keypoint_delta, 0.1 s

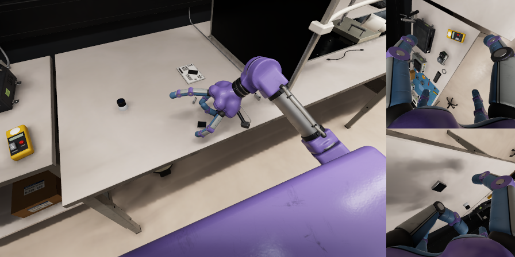R 29 540 466, -63 78 6, -77 -63 9, 86, tips 0 33 117, 80 0 179, 0 138 162, -79 0 179. L -557 240 188, -38 82 42, 92 34 18, 195, tips 0 110 179, 110 0 179, 0 -110 179, -110 0 179. Camera 601, 0 80 60, 100 0 0

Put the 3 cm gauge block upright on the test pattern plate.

R498507501502498504507507505t500501502i500500500m500501499r501500500 L500500500501499500500500500
